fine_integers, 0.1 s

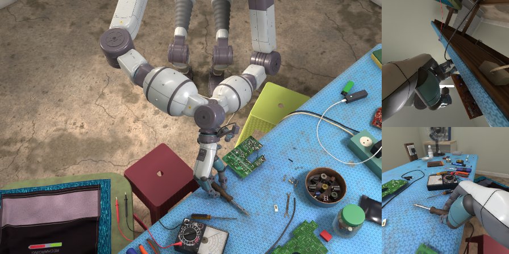R 1053 99 21, 31 44 -84, 81 -59 -1, 7, tips 24 38 153, 24 75 154, 9 56 79. L 862 115 13, 57 58 58, -72 70 0, 12, tips 24 -35 133, 26 -81 135, 8 -54 93. Camera 1746 44 1397, -56 -3 -83, -6 100 0
105275,9889,2054,-24901,-12571,-7205,657,2447,3843,15311,2415,7479,15443,888,5600,7868,86203,11512,1277,-3804,9022,7336,1227,2424,-3495,13331,2610,-8113,13490,828,-5409,9326

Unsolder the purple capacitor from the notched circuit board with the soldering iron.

105284,9877,2026,-24906,-12579,-7195,0,2665,6842,14214,2843,4872,14386,873,5577,7896,86449,11782,1122,-3804,9023,7337,1173,2420,-3596,13331,2593,-8108,13467,826,-5457,9324
